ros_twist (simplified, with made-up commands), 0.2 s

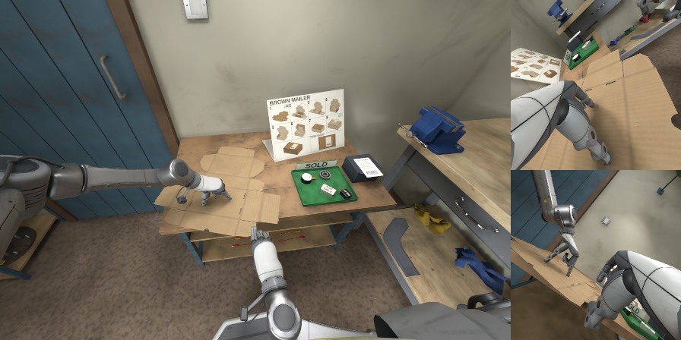R 395 -57 62, 72 3 -69, 69 4 72, 26, tips 15 21 122, 17 80 123, 7 47 80, -11 44 71. L 607 68 16, 5 0 -100, -15 99 -1, 64, tips 9 5 135, 14 -104 136, 7 -47 73, -11 -45 65. Base. Head -9 46. Camera 133 -13 672, 69 -12 -72, -16 -99 0

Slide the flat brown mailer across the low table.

right_twist: {linear: {x: 0.008, y: 0.002, z: -0.015}, angular: {x: 0.02, y: -0.02, z: 0.00}}
right_gripper: {position: 0.026}
right_thumb: {thumb_x: 0.000, thumb_y: 0.000, thumb_z: 0.000}
right_index: {index_x: 0.000, index_y: 0.000, index_z: 0.000}
right_middle: {middle_x: 0.000, middle_y: 0.000, middle_z: 0.000}
right_ring: {ring_x: 0.000, ring_y: 0.000, ring_z: 0.000}
left_twist: {linear: {x: -0.075, y: -0.046, z: 0.000}, angular: {x: 0.00, y: 0.05, z: 0.21}}
left_gripper: {position: 0.062}
left_thumb: {thumb_x: 0.000, thumb_y: 0.000, thumb_z: 0.000}
left_index: {index_x: 0.000, index_y: -0.007, index_z: -0.003}
left_middle: {middle_x: 0.000, middle_y: 0.000, middle_z: 0.000}
left_ring: {ring_x: 0.000, ring_y: 0.001, ring_z: 0.005}
cmd_vel: {linear: {x: 0.000, y: 0.000}, angular: {z: 0.00}}
head: {pan: 0.00, tilt: 0.00}
